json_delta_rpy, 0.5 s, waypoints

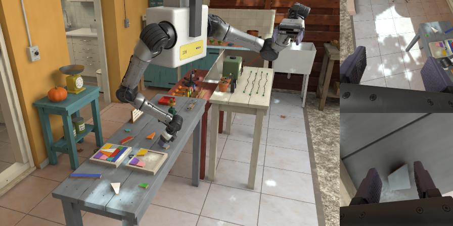R -54 -68 897, -50 -3 -86, -6 100 0, 56. L 517 104 1542, 1 -82 -57, -100 0 -1, 94. Base. Camera 946 -1262 1801, -57 71 -42, 78 62 -1

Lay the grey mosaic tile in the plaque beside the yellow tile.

{"right": {"position": {"x": -0.1, "y": 0.3, "z": -6.0}, "rotation": {"roll": 0.2, "pitch": -0.1, "yaw": -0.9}, "grip": 0.30}, "left": {"position": {"x": 0.2, "y": 0.0, "z": -0.2}}, "base": {"forward": 0.0, "left": -0.2, "turn_left": 0.0}}
